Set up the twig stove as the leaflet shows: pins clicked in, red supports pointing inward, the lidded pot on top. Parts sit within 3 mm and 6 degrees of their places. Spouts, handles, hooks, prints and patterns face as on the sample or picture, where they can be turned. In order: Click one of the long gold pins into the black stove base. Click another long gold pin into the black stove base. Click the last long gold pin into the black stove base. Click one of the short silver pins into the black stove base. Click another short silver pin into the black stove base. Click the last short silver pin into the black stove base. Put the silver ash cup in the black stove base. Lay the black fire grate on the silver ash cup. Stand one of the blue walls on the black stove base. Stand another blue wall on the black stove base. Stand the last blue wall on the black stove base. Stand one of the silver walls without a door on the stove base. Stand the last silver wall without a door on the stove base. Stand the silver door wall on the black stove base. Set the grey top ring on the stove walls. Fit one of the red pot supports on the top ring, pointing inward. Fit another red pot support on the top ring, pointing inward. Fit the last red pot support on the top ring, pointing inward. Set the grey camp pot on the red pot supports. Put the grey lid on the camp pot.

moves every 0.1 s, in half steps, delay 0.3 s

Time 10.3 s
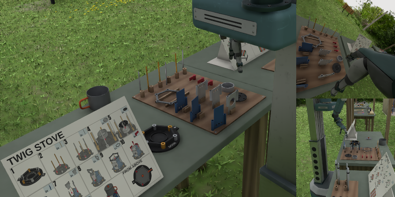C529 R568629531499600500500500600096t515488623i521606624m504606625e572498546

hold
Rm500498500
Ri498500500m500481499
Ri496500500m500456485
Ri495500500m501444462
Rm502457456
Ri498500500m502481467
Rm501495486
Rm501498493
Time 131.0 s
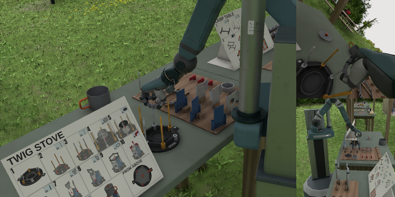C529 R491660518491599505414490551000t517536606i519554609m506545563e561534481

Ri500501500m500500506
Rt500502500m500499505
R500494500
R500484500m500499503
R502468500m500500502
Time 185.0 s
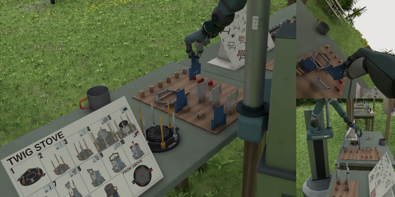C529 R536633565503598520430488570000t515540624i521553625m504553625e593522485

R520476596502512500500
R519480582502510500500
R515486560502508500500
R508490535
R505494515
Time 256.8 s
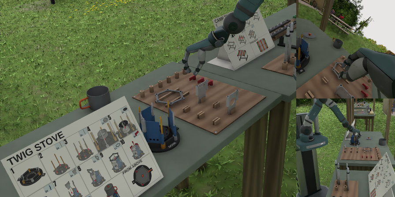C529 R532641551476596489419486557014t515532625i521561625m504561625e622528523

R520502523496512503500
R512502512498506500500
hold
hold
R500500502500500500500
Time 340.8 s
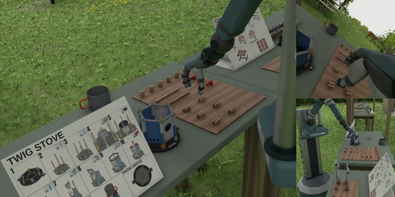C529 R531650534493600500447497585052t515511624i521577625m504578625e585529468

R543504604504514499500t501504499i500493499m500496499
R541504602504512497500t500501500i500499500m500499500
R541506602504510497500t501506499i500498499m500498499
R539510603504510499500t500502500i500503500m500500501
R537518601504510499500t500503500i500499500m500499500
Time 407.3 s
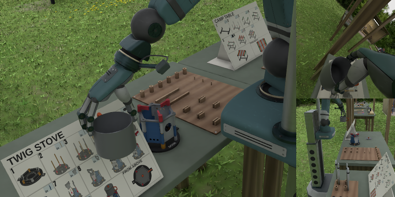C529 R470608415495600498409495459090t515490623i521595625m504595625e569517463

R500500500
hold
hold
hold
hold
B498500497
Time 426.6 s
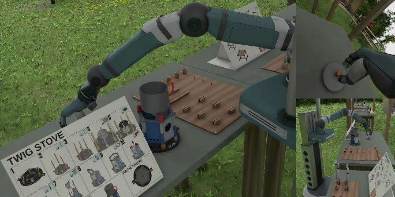C529 R422668504500600500401500514037t515521624i521573625m504573626e529574492

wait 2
R502504502t500502500i500499500m500498500
R502512502t500507499i500496499m500497499
R500524502t500502500i500498500m500499500
R500532502t500506499i500496499m500497499
R500536502t500501500i500500501m500499500
R500530502t500506499i500497499m500497499
R500520502t500499500i500500501m500499500
R500510500t500505499i500496499m500498500
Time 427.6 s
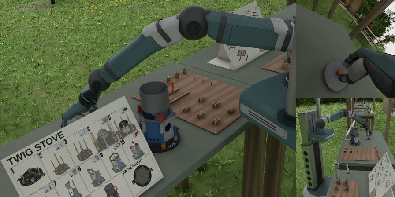C529 R422673504500600500401500514031t515525624i521570625m504571625e528577492

R502504500t500499500i500500501m500500501
R502502500t500497501
hold
hold
Rt500504501i500493500m500494500
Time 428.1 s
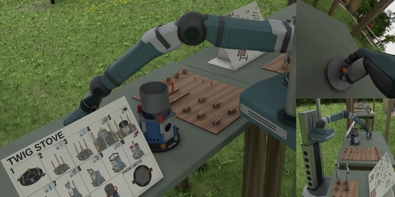C529 R422678504500600500401500514023t515529623i521567625m504568625e527581493

Rt500505500
Rt500506500i500493500m500494500
Rt500506499i500493499m500494499
Rt500505500i500493500m500494500
Rt500504500i500493500m500494500
Rt500499500i500500499m500495500
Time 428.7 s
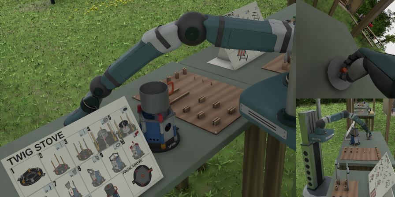C529 R422678504500600500401500514018t515530625i521562626m504563626e527581493

Rt500504498i500496498m500499499
Rt501509497i500495497
Rt501508498i500496499
R500498500
R500492500
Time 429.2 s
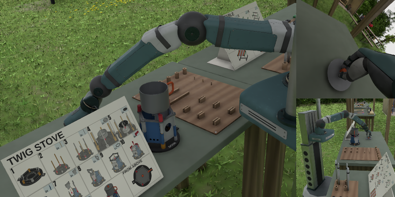C529 R422678504500600500401500514012t515531625i521557625m504557626e527581493

R500484500m501498499
R500468502
R500448502
R502426500i499495499
R504410499
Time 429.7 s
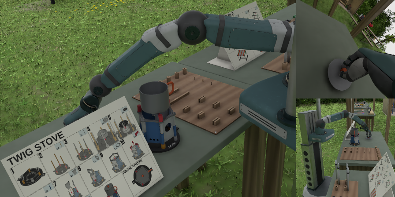C529 R422677504500600500401500514010t515533624i522557626m504559625e527579493

R512402500i499495498
R524400500
R542404498500502500500t501507498
R559412499
R573426499500502498500t501508498m500497499
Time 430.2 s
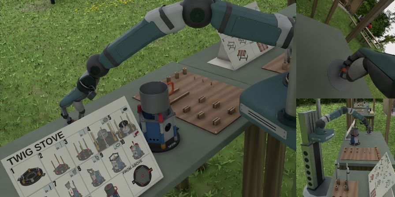C529 R424656504500600500401500514010t515533624i521557626m505559625e532565492

R583438497i500495498
R591446498500502498500
R597452498
R597456498500502498500
R597458496500502498500
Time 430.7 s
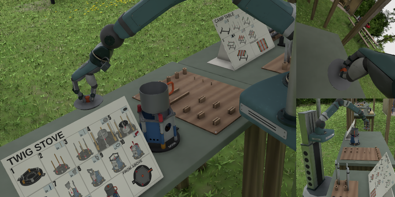C529 R440634504499600500401499516010t515533624i521557625m504559625e547542490

R597458496500502498500
R597458496500502498500
R597458498500504498500
R597464498
R591480498500504498500
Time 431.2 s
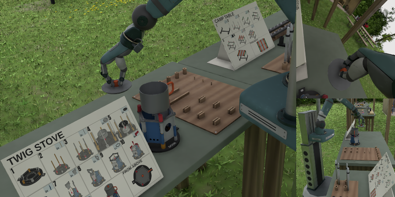C529 R466622503499600500402499518010t515533624i521557625m504559625e571524488

R579498498
R549518499
R521534502
R505530503
R500518502
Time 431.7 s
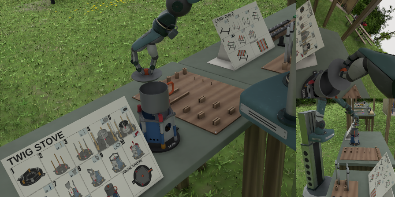C529 R491615502499600500402499521010t515533624i521557625m504559625e594516484

R500506500500500500500
hold
hold
hold
hold
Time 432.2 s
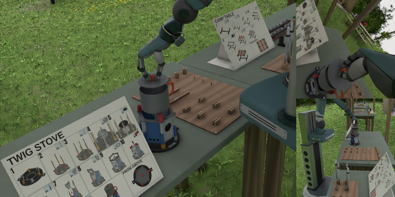C529 R494621502500600500402500521010t515533624i521557625m504559625e593516484

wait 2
R500504500
R502510500
R502516500498502502500
R500520500
R500522500
R500518500
R500512500
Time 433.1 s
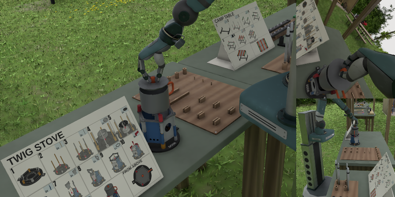C529 R494623502499600500402499522010t515533624i521557625m504559625e592516484

R500506500
hold
hold
hold
Rt501504499i500498499m500498499
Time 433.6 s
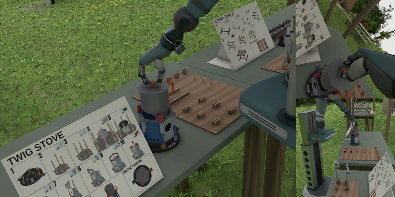C529 R494627502499600500402499522010t515533624i521557625m504559625e589517485

Rt501500500i500499500m500499500
Rt500498500i500502500m500502500
Rt499496500i500504500m500505500
Rt499494500i500508500m500508500
Rt499496500m500506500
Rt500499500m500503500
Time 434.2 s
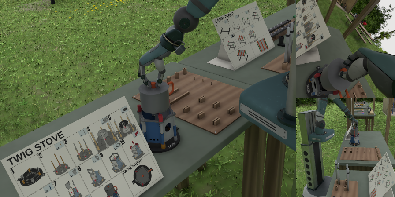C529 R494627502499600500402499522012t516532625i522558625m504559625e589517485

hold
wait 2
R500496500t500489500i500511500m500511500
R500488500
R500474500
R502460500m500503500
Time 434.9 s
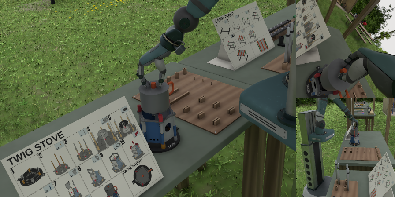C529 R494627502499600500402499522024t515528624i522566625m504566625e589517485

R512446498
R524436498500502500500
R538430495
R543430492
R541440492
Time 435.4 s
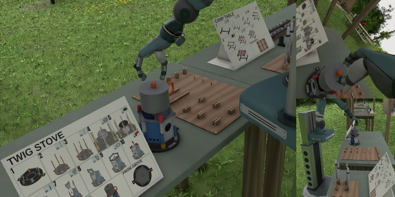C529 R495618502499600500402499522045t515517624i522577626m504577625e595516483

R533452494
R520470496
R510484498
hold
hold
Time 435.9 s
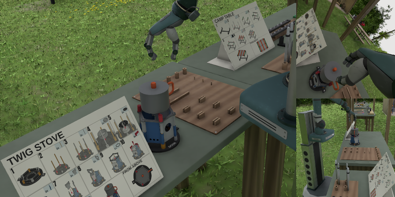C529 R505601500498600500403499523045t515517624i522577626m504577625e614515479

hold
hold
hold
hold
hold
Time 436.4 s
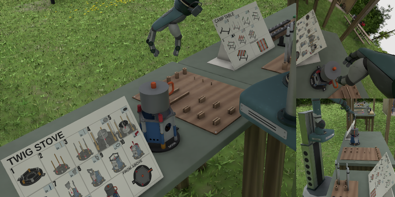C529 R506599500499600500403499523045t515517624i522577626m504577625e616515479

hold
hold
hold
hold
hold
